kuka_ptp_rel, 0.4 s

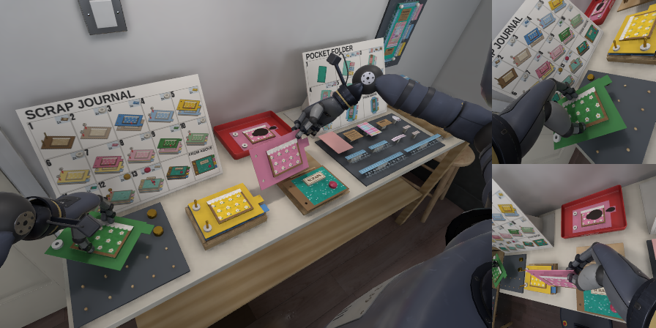R joints 67 67 -63 97 111 -65 61, 526 -230 162, -29 83 -47, 80 -6 -60, 0, tips 14 40 124, 24 51 125, 5 53 124, -10 41 57, -21 41 52. L joints 62 74 -64 112 82 -55 2, 509 300 94, 0 0 -100, -83 56 0, 57, tips 14 -11 125, 24 -81 126, 7 -85 125, -10 -43 56, -22 -41 51. Torso joints 604. Base. Camera 106 206 598, 61 -39 -69, -50 -86 6

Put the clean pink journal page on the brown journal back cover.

R: PTP_REL {A1 6.57, A2 -16.83, A3 -8.40, A4 -10.32, A5 4.24, A6 -16.27, A7 23.46}
R: SET_ring({ring_x -0.6, ring_y 1.1, ring_z -1.0})
L: PTP_REL {A1 0.07, A2 0.01, A3 0.03, A4 0.04, A5 0.03, A6 -0.09, A7 0.03}
L: GRIP(42.1)
